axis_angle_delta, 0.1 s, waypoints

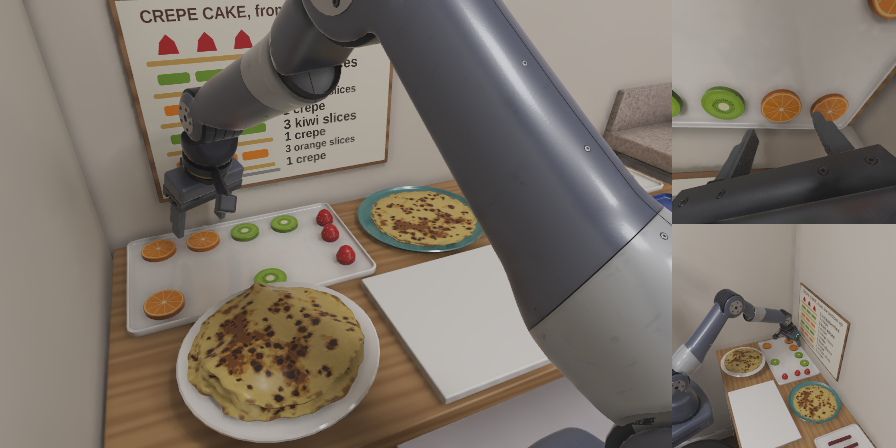R 731 26 52, 42 5 -91, -12 99 0, 70. Base. Camera 107 256 437, 64 -55 -53, -65 -76 -1

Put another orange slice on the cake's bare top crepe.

position: 0.0 0.2 0.0; rotation: -0.18 0.57 0.80 0.6
base: 0.0 0.0 0.0
